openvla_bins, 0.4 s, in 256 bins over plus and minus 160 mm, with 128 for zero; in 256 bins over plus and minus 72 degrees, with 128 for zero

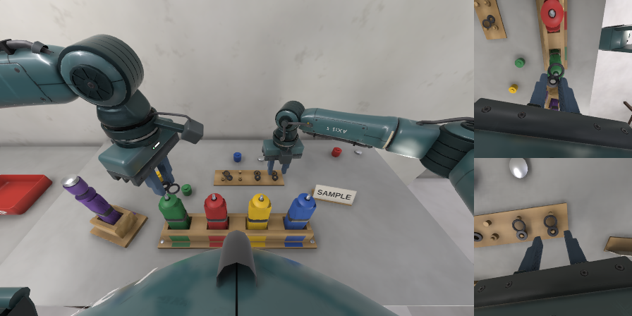R 136 42 580, 0 71 70, 100 -7 7, 38. L -145 51 338, 0 70 71, -30 68 -67, 20. Base. Head 0 45. Camera 498, 0 -71 -71

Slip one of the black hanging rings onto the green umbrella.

128 128 128 128 128 128 87 126 133 129 128 130 130 0 128 128 128 128 128
